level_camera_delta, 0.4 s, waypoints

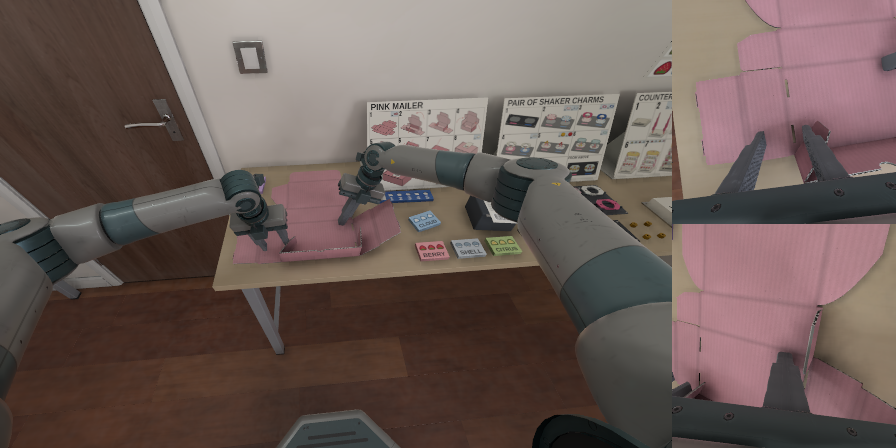R 20 643 593, -38 92 -4, 92 39 9, 0. L -175 618 476, 8 97 22, 99 -11 10, 56. Base. Head -5 48. Camera 658, 0 74 67, 100 0 0

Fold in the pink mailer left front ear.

R500516500500500499501 L524512479500500500501 B500500500
